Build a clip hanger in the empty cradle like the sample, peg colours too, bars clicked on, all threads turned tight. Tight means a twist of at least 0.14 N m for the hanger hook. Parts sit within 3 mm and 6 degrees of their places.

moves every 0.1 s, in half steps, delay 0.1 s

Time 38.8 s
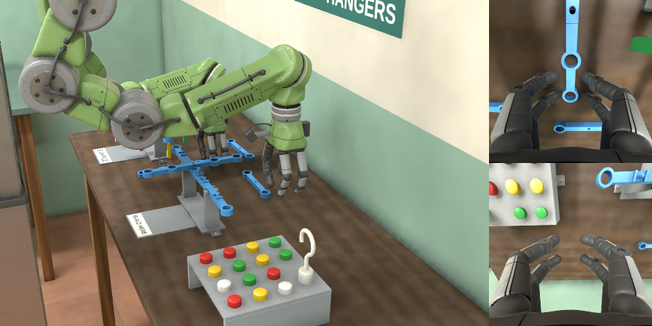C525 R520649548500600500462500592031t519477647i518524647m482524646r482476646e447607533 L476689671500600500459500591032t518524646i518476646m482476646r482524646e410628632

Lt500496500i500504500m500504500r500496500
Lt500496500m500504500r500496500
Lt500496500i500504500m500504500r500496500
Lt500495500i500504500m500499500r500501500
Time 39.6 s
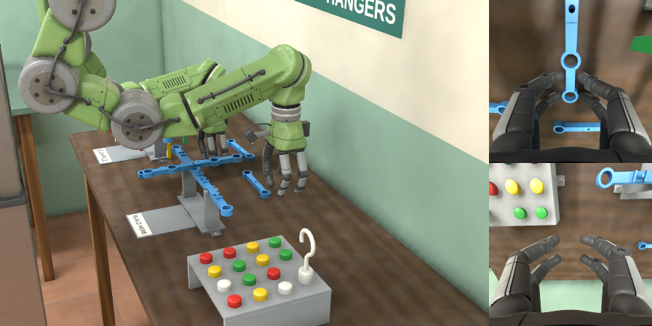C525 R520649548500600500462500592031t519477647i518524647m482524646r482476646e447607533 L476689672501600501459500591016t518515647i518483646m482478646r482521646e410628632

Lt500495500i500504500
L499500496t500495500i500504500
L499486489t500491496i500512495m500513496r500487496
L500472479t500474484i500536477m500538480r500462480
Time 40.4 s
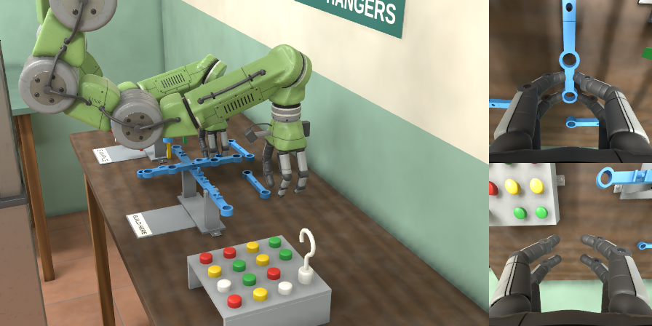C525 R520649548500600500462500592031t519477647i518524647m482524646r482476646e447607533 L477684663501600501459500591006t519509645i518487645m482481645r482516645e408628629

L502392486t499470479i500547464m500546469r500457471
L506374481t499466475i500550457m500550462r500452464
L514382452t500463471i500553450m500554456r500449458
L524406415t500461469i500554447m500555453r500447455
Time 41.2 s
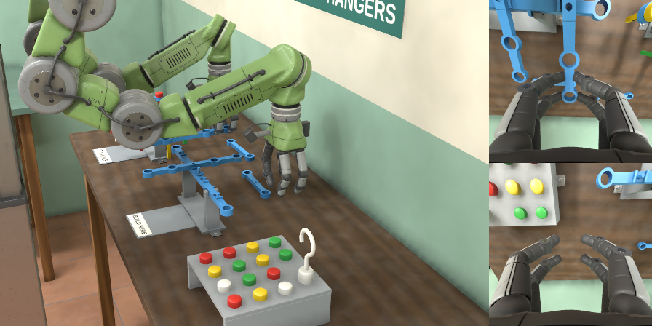C525 R520649548500600500462500592031t519477647i518524647m482524646r482476646e447607533 L485652635501600501460499592006t519509645i518487645m482481645r482516645e414618625

L540512360
L539510364498502499500
L535508379
L527508400
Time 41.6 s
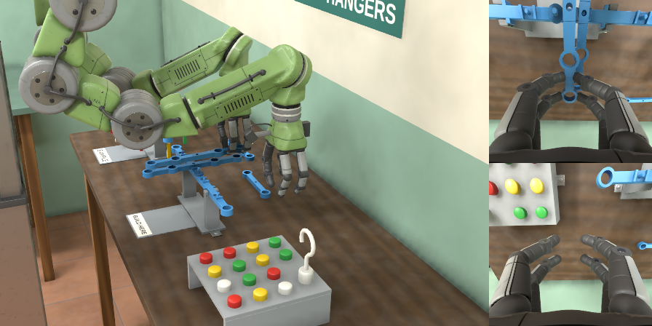C525 R520649548500600499462500592031t519477647i518524647m482524646r482476646e447607533 L494655607500600501461499592006t519509645i518487645m482481645r482516645e421619618

L517512434498502499500
L509512463
L502508486
L499502498t499465475i500551455m500551461r500451463
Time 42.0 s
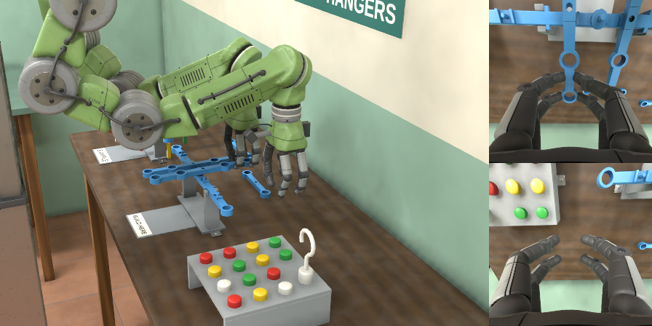C525 R520649548500600500462500592031t519477647i518524647m482524646r482476646e447607533 L497657595499600501462499593006t519509645i518487645m482481645r482516645e427620612

Lt499470480i500547464m500546469r500457471
Lt499472482i500544467m500544472r500459474e488470505
hold
Le488468505
Le488468505
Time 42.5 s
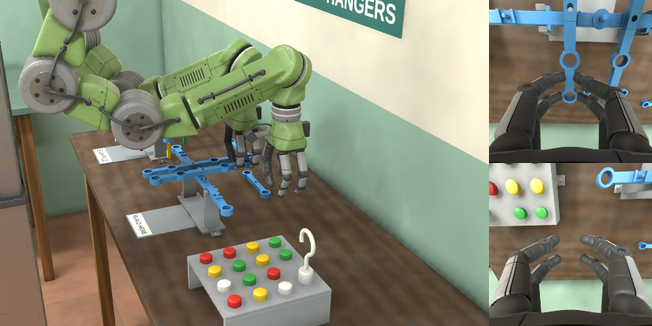C525 R520649548500600500462500592031t519477647i518524647m482524646r482476646e447607533 L497657595500600500462500593007t518510645i518487645m482481645r482517645e427620612

Le488468505
Le488468505
Le488468505
Le488468505
L495498503
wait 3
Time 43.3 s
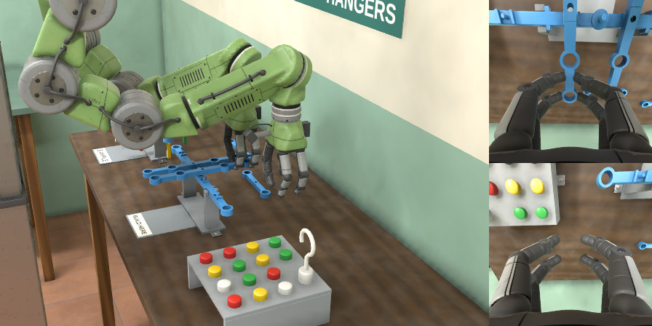C525 R520649548500600500462500592031t519477647i518524647m482524646r482476646e447607533 L497657595500600500462500593007t518510645i518487645m482481645r482517645e427620612

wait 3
Ri500499500m500499500r500501500 L501502502
L505506504
L503508505
L499508502498502499500
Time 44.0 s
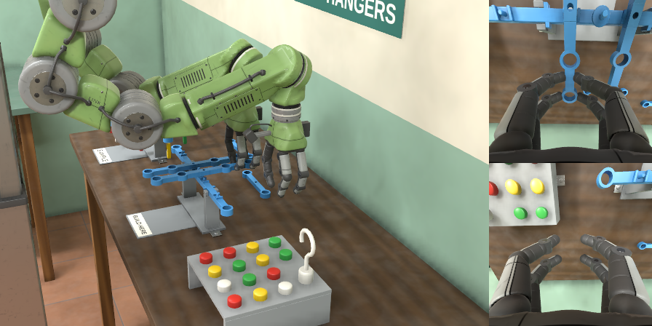C525 R520649548500600500462500592031t519477647i518523647m482523646r482477646e447607533 L498658595500600500462500593007t518510645i518487645m482481645r482517645e427620612

L498510501
L498510501
L498510501
L498510499
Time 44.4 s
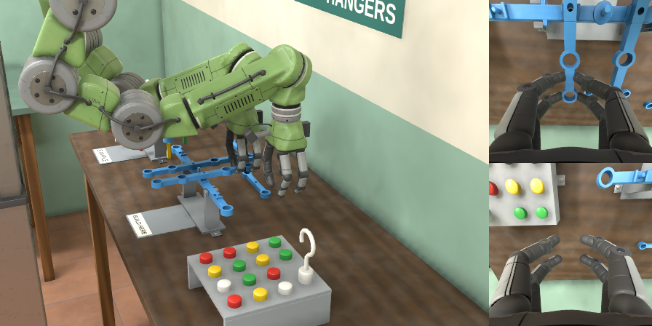C525 R520649548500600500462500592030t519477647i518523647m482523646r482477646e447607533 L498660596500600500463500593007t518510645i518487645m482481645r482517645e427621613

L498508499
L498506501t500478488i500536477m500536481r500467482
Lt500492497i500514495m500513496r500488496
Lt500501500i500500501m500500501r500500501
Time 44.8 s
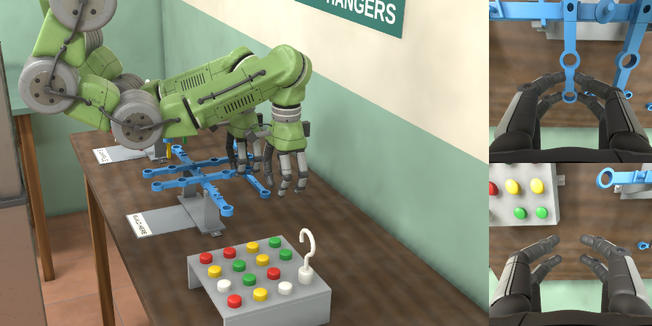C525 R520649548500600500462500592030t519477647i518523647m482523646r482477646e447607533 L498662596500600500463500593007t519510645i518487645m482481645r482517645e426622613

Li500499500m500499500r500501500
Lt500501499i500498499m500499499
Lt500501499i500498499m500499499r500501499
Lt500507500i500493500m500495500r500505500
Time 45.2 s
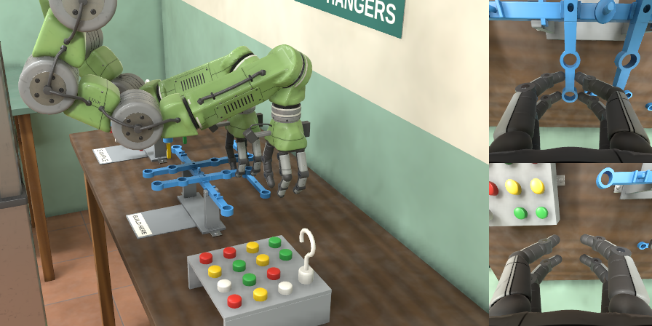C525 R520649548500600500462500592030t519477647i518523647m482523646r482477646e447607533 L498662596500600500463500593013t519513645i518484646m482478646r482520646e426622613

Lt500515500i500488500m500488500r500512500
Lt500513501i500489501m500490501r500510501
Lt500508501m500495501r500505501
Lm500501501r500500501
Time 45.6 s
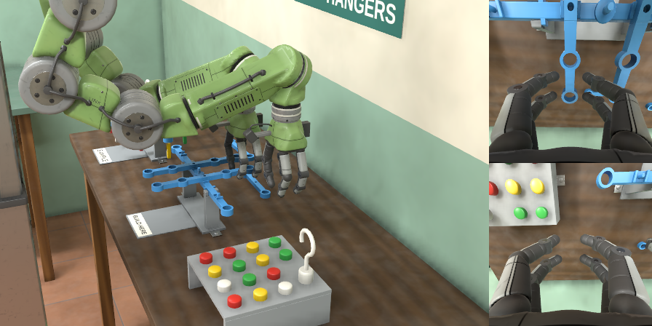C525 R520649548500600500462500592030t519477647i518523647m482523646r482477646e447607533 L498662596500600500463500593037t519526646i518474646m482469646r482529646e426622613

Lm500504500r500498500
hold
L498494501
R494498505 L498486501
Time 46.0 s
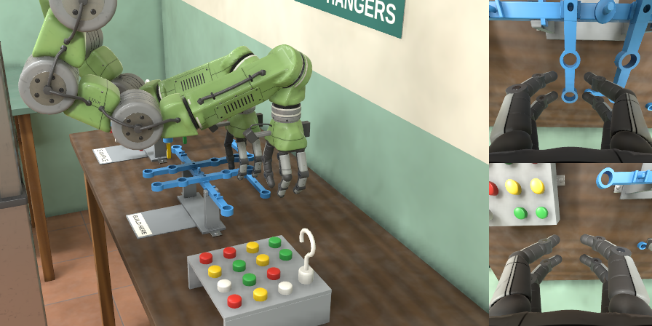C525 R520649548500600500462500592030t519477647i518523647m482523646r482477646e447607533 L498662596500600500463500593040t519528646i518472647m482472647r482528646e426622613

R481498522 L498472499
R466500546 L497464503t500498500i500503500m500503500r500498500
R441500575 L499466518t500496500i500505500m500505500r500495500
R422502592 L502480542500506500500t500496500
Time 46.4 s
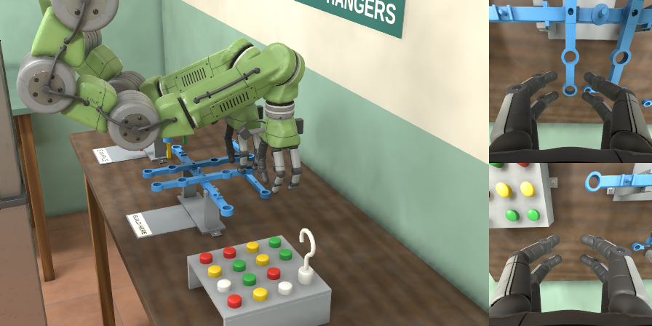C525 R516649554500600500462500592030t519477647i518523647m482523646r482477646e445607533 L498657596500600500463500593038t519527646i518473647m482473647r482527646e427620613

R405504600 L509490576500530500500t500489497i500517495m500517495r500483495
R397506597 L513496606502556501500t500499500i500501500m500501500r500499500
R390508587 L512500631502568501500r500502501
R389510576502502501500 L511502643501568498500
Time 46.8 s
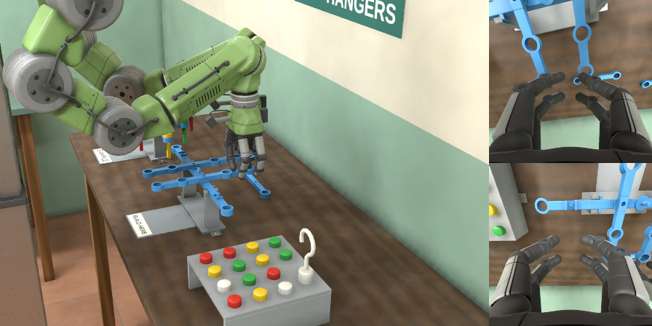C525 R497650573500600499462501592030t519477647i518523647m482523646r482477646e436610534 L501655613500600500488500599022t519520645i518482645m482482645r482518645e428618617

R397512560 L505506647501568498500m500497501
R412512545 L502510646502570499500
R442512527 L496512644502570499500
R467514513 L490514645502570499500
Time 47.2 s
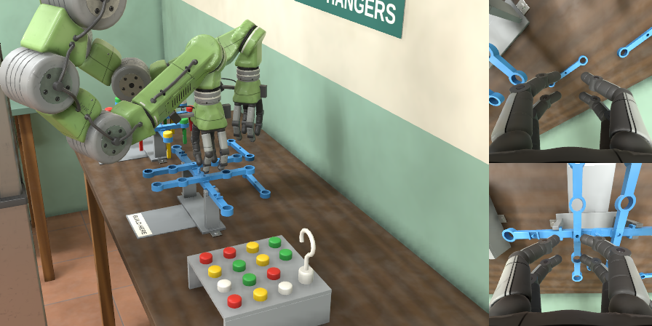C525 R478653585501600499463501593030t519477647i518523647m482523646r482477646e429613530 L502657643500600499536501593030t519523646i518477646m482477647r482523647e429616627

R488510505 L485518646502568499500
L482520643502568499500
L479520631502564499500
R498500499 L478518612502556499500
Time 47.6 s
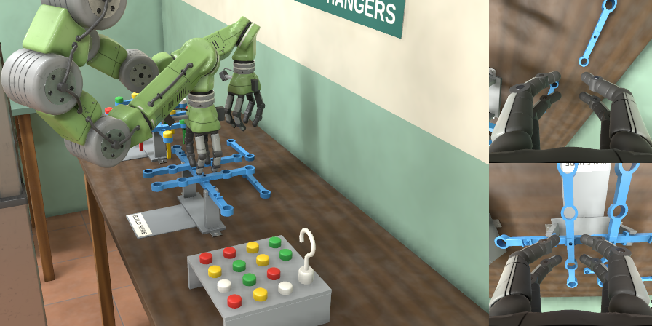C525 R475654586500600500463500593030t519477647i518523647m482523646r482477646e429615529 L499661672500600499575500567030t519523646i518477646m482477647r482523647e431613638

L482514584502542501500
L488508557502528501500
L494502527502516499500
L496500507502506499500
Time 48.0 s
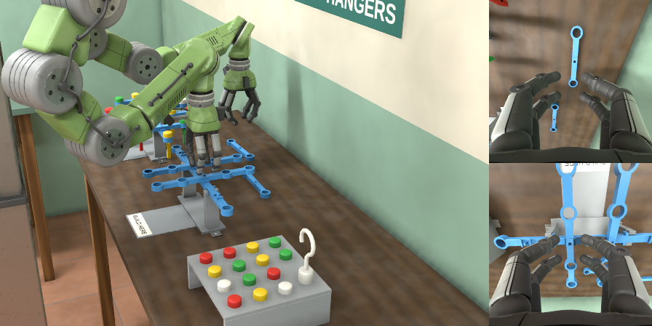C525 R475654586500600500463500593030t519477647i518523647m482523646r482477646e429615529 L496664688500600499590501544030t519523646i518477646m482477647r482523647e432610646

hold
L499498498
hold
hold
hold
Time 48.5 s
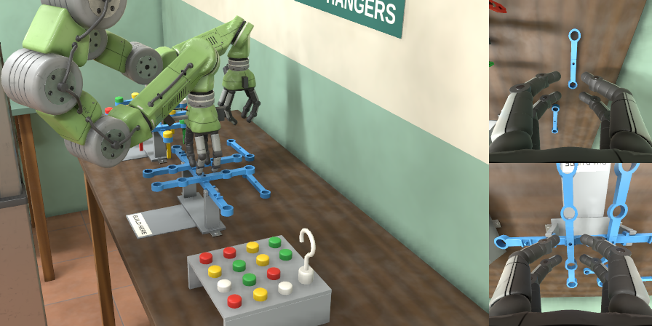C525 R475655586500600500463500593030t519477647i518523647m482523646r482477646e429615529 L496664689500600500590500543030t519523646i518477646m482477647r482523647e432610647

hold
R501516498500498500500
R501534498t500503500i500497500m500498500r500502500
R501538498t500505500i500495500m500495500r500505500
R500530500t500505500i500495500
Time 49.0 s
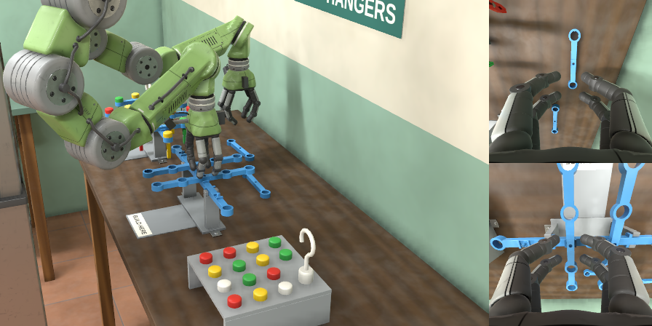C525 R475658586500600500462500592029t519477647i518522647m482523646r482477646e429617529 L496664689500600500590500543030t519523646i518477646m482477647r482523647e432611647

R498518499t500505500i500495500m500495500r500505500
R498506499t500505500i500495500m500495500r500505500
Rt500505500i500495500m500495500r500505500
Rt500505500i500495500m500495500r500505500
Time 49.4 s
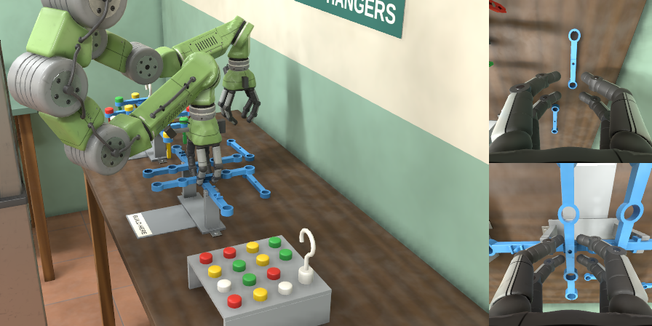C525 R476662586500600500462500592017t519484647i518516647m482517646r482483646e428619528 L496664689500600500590500543030t519523646i518477646m482477647r482523647e432610647

Rt500505500i500495500m500495500r500505500
Rt499500500i500499500m500498500r500501500
Rt500518491i500474486m500475487r500525487
Rt500534477i500454464m500455465r500545465
Rt500543464i500445444m500446445r500554445
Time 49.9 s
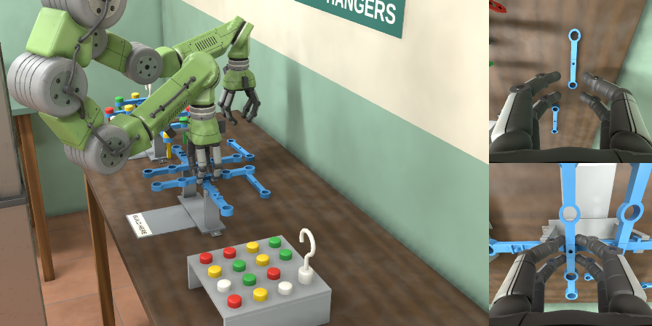C525 R476662586500600500462500592009t518487647i518513647m482513647r482487646e428619528 L496664689500600500590500543030t519523646i518477646m482477647r482523647e432610647

Rt500542465i500446446m500447447r500553447 L499498498
Rt500541467m500447449r500553449
Rm500447448r500552450
Rt500540468
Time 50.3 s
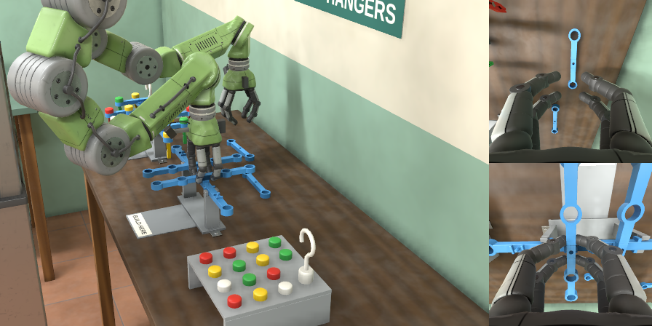C525 R476662586500600500462500592006t519490645i518512646m482512645r482489644e428619528 L496664688500600500590500543030t519523646i518477646m482477647r482523647e432610647

R499498498500498500500
R499500498
R499510498500498500500
R499520498
R499524498
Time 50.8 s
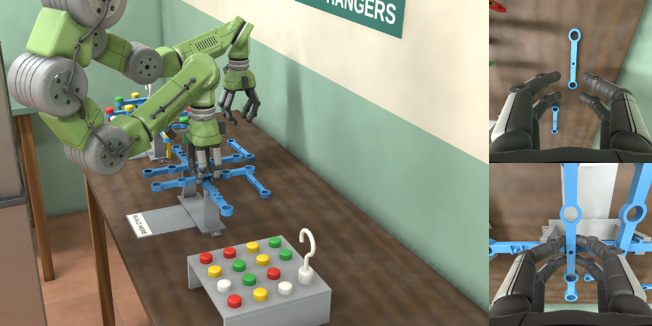C525 R476663586500600500461500592006t519490645i518512645m482511645r482489644e428619528 L496664688500600500590500543030t519523646i518477646m482477647r482523647e432610647

R499530498
R499532498
hold
Ri500447449m500448450
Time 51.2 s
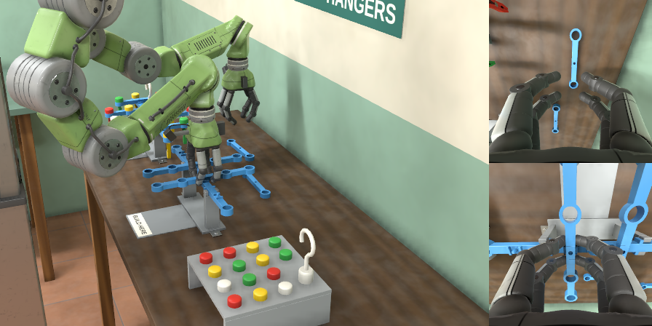C525 R476663586501600501461500592006t519489644i518511644m482511644r482489644e428620528 L495663688500600500590500543030t519523646i518477646m482477647r482523647e432610647

hold
R499528496
hold
R499526496 L501504502
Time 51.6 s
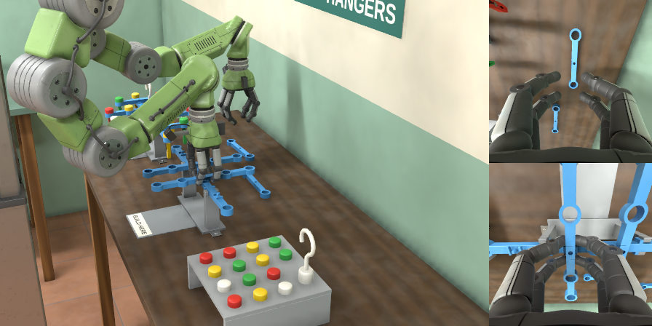C525 R476664586501600501461500592006t519489644i518511644m482511644r482489644e428620528 L496663688500600500590500543030t519523646i518477646m482477647r482523647e432610647

R499512496e497510497 L505522506e501488502
R499500496t500533478i500455465m500456466r500545466 L507546512
R499496498t500512495i500481492m500482492r500518492 L508566515
R499496498t500499500i500499500m500499500r500501500 L506572516
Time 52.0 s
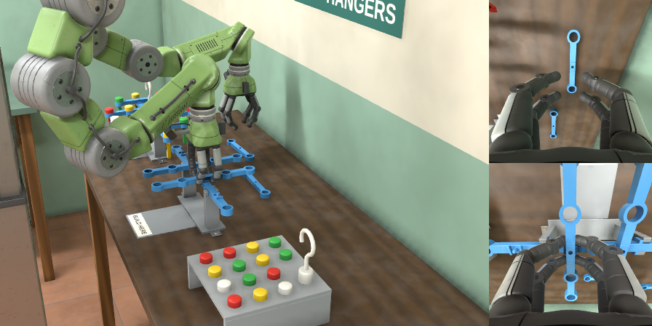C525 R476663586500600500461500592007t519489644i518512645m482511645r482489645e429620529 L496670690500600500590500543030t519523646i518477646m482477647r482523647e432609647

Rt500499500i500501500m500501500r500499500 L501560511
Rt500499499 L499542504
R499494498t500499499i500501499m500501499r500499499 L498520499
R499486498t500494500i500506500m500506500r500494500
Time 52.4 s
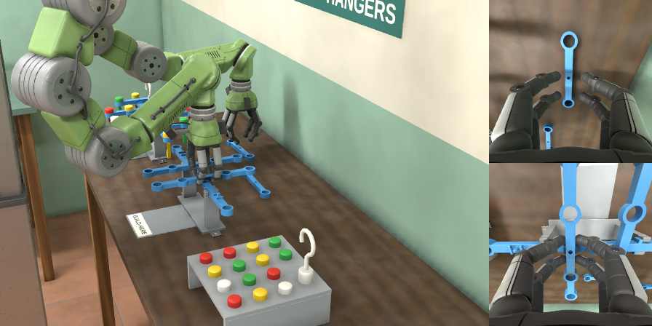C525 R476663586500600500461500592012t519486645i518514646m482514645r482486646e428620529 L497681692500600500590500543030t519523646i518477646m482477647r482523647e434610649

R499472498t500491501i500508500m500509500r500492500
R500464500t500493502i500508501m500508501r500493501
R507468512500498500500i500504501
R517480528500492500500m500502501r500498501
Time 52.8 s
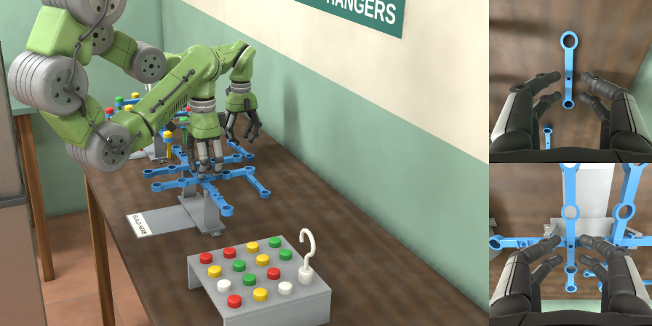C525 R476657586500600500460500592028t519478646i518522646m482522646r482479646e429618529 L497681692500600500590500543030t519523646i518477646m482477647r482523647e434611649

R532490547500468500500
R547496568500442500500
R560498588500422500500t500499500
R569498601502414501500
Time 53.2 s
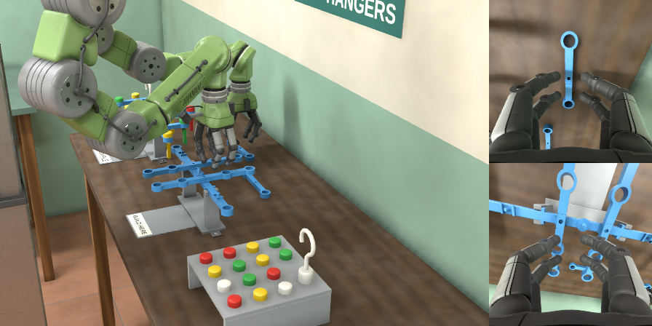C525 R484656597500600499437501577029t519478646i518523646m482523646r482477647e436615538 L497681692500600500590500543030t519523646i518477646m482477647r482523647e434611649

R571498602502412501500
R566498596502412499500
R558498587502412499500
R551500577504414499500
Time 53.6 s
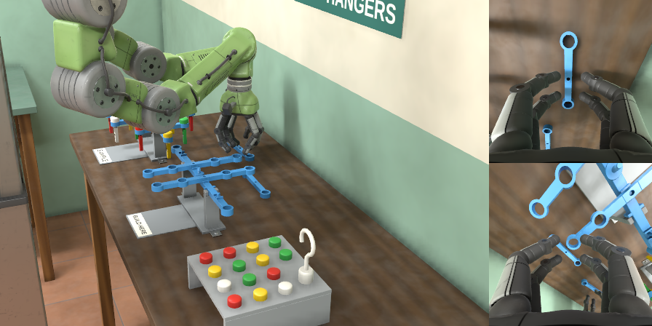C525 R498656618499600498404500527030t519477646i518523646m482523646r482477647e450609557 L497682692500600500590500543030t519523646i518477646m482477647r482523647e433611649

R539504561504420499500
R530512546502432499500
R522544533502450499500
R516578523502468499500
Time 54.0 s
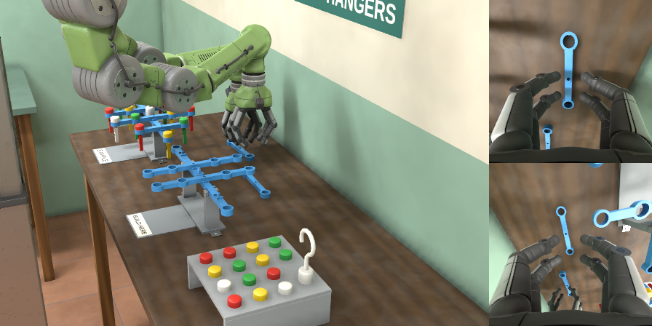C525 R506657630499600499403499475030t519477646i518523646m482523646r482477647e459603569 L497681692500600500590500543030t519523646i518477646m482477647r482523647e433611649

R507600510502484499500
R501598502
R499578498
R497554495
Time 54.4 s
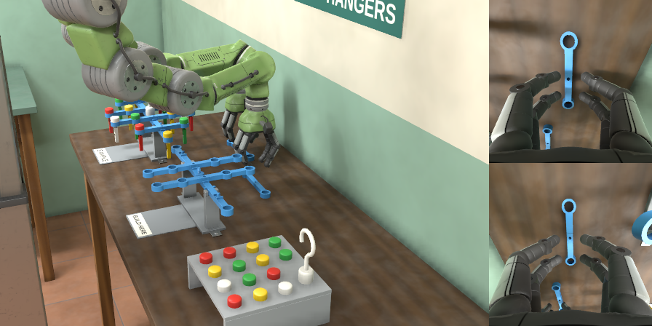C525 R507676633499600499407499465030t519477646i518523646m482523646r482477647e461605572 L497682692500600500590500543030t519523646i518477646m482477647r482523647e433611649

R497528495
hold
hold
hold
